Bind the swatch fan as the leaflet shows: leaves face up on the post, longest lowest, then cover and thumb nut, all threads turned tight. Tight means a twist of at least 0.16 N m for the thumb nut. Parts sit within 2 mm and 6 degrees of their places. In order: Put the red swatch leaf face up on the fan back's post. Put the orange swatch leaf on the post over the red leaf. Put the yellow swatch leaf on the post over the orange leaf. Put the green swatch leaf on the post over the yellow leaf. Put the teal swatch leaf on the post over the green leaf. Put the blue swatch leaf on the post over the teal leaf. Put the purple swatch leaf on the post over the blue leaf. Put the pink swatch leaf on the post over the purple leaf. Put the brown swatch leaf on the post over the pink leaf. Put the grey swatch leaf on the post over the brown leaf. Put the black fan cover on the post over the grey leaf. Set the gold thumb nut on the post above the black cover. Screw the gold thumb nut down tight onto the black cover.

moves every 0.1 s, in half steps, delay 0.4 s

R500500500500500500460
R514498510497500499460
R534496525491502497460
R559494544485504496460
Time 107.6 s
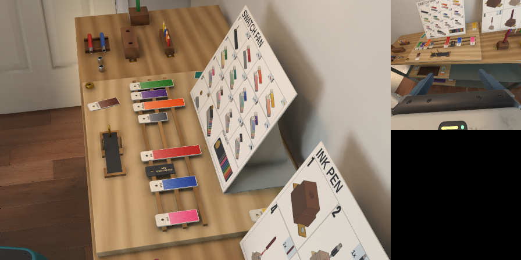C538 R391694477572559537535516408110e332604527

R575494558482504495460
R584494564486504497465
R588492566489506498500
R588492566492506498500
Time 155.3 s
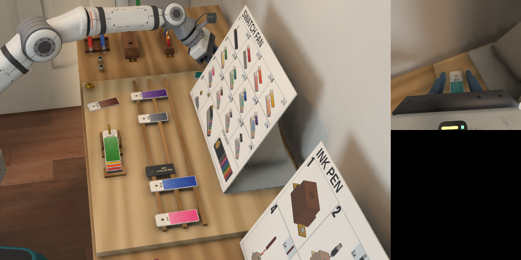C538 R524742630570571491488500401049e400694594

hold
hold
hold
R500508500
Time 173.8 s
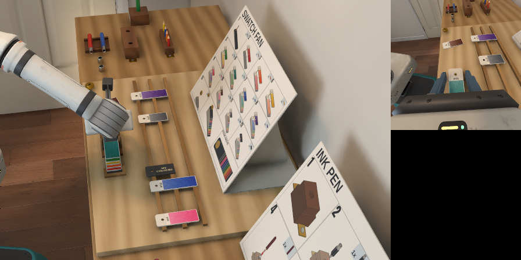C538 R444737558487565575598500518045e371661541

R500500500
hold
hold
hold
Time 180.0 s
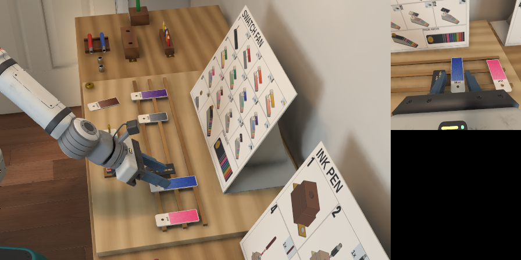C538 R482741512576563515519500402045e364659538

hold
R500508500
R499516498
R499522498498502501500
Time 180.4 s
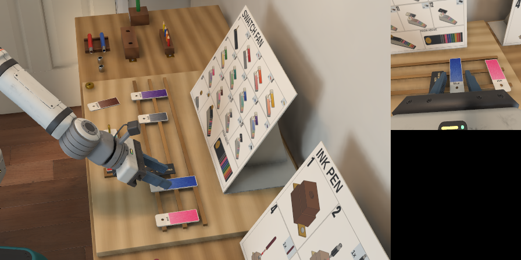C538 R483741511577563514518500402045e364659538

R500520500
R501514502
R500510500501500502500
hold
hold
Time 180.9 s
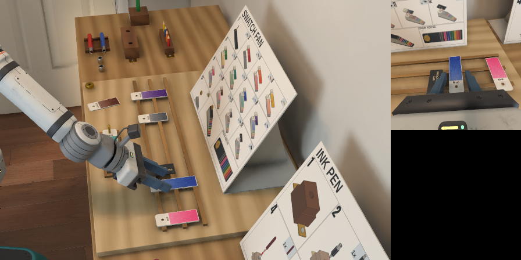C538 R483744511577563513517500402045e365659537

hold
R500498500500500500480
hold
R500500500
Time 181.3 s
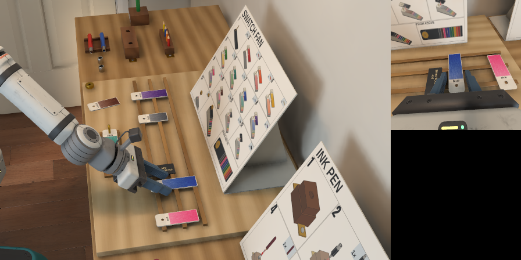C538 R483746511576564513517500401045e366660537

hold
hold
hold
hold
hold
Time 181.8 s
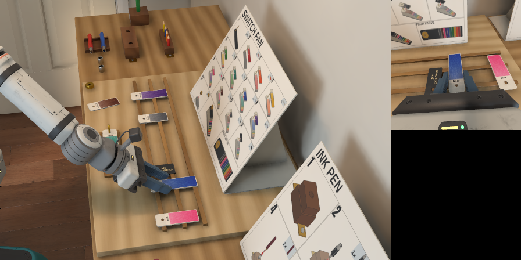C538 R483746511576563513517500401035e366660537

R500484500
R497466502499502498500
R486446512499514496500
R478442525501526494500
R472454534501534494500
R469476536501538494500
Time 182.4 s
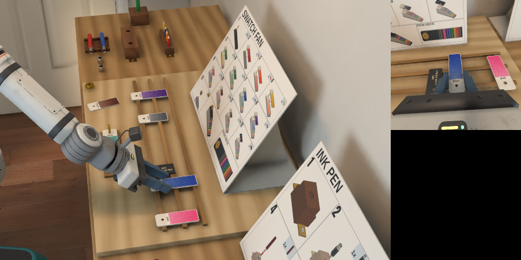C538 R483743512576563513517500401035e365659538

R468490534499540496500
R468496534501540497500
R468500534501540502500
R469502536501540504500
